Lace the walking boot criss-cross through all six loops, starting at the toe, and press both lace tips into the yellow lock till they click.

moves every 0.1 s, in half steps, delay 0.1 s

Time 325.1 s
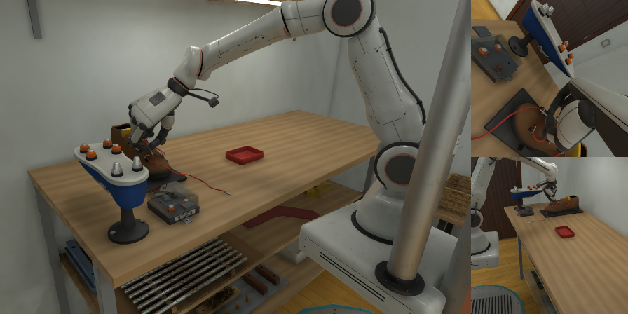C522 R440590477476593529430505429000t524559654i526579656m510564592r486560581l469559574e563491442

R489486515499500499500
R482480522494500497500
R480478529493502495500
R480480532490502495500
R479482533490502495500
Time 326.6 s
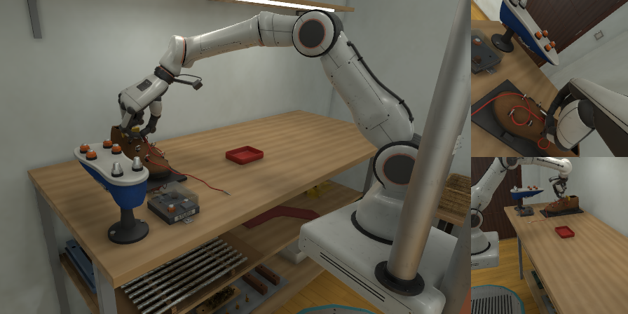C522 R430586489483597520429502430000t524559654i526579656m510564592r486560581l469559574e550503453

R494488514494502500500
R489482524492506500500
R486478532486508499500
R490478539483508499500
R499486544482506501500
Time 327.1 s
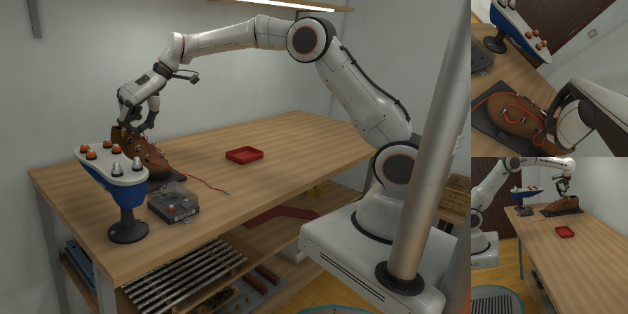C522 R427582495485598512425497433000t524559654i526579656m510564592r486560581l469559574e545510459

R510492547479506503500
R522500548479506503500
R530512548482506501500
R533522548486508496500
R535530547492508494500
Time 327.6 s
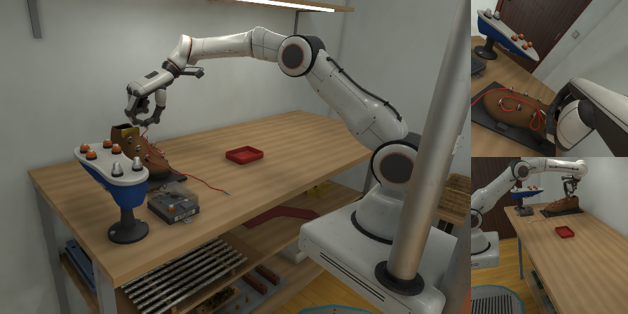C522 R431583507485599495422485440000t524559654i526579656m510564592r486560581l469559574e545518470

R538534544498508491500
R539538546502504490500
R539540546503500489500
R539540549506498489500
R539542549508498488500
